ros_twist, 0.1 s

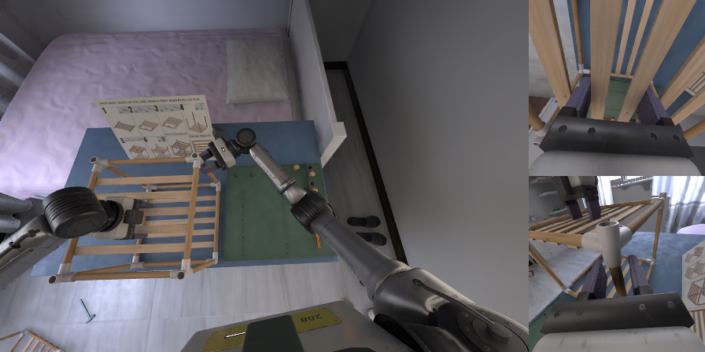R 500 154 241, -37 93 -1, 93 37 3, 36. L 337 322 275, 2 -6 -100, 99 -14 2, 70. Base. Camera 215 -10 785, 36 -6 -93, -17 -98 0

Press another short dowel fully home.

right_twist: {linear: {x: 0.035, y: -0.089, z: -0.001}, angular: {x: 0.00, y: 0.00, z: 0.00}}
right_gripper: {position: 0.036}
left_twist: {linear: {x: 0.001, y: -0.003, z: -0.003}, angular: {x: 0.00, y: 0.00, z: 0.00}}
left_gripper: {position: 0.060}
cmd_vel: {linear: {x: 0.000, y: 0.000}, angular: {z: 0.00}}
